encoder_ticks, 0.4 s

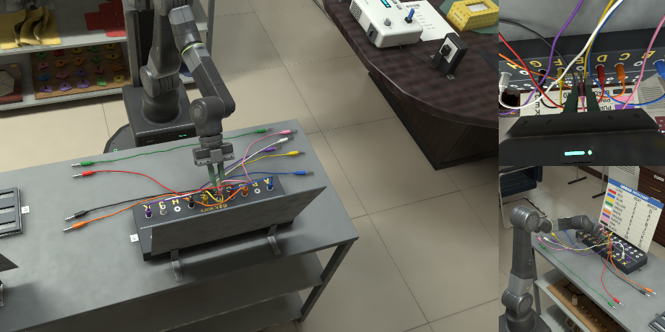R joints -14 22 90 -22 26 29, 657 45 108, 70 0 -71, -1 100 0, 14. Torso joints 227. Base. Camera 1375 -250 1232, -54 29 -79, 33 94 12
1893,2295,3074,1800,2342,2378,14,227,0,0,2048

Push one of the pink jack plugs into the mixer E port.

1892,2296,3074,1800,2346,2386,0,227,0,0,2048
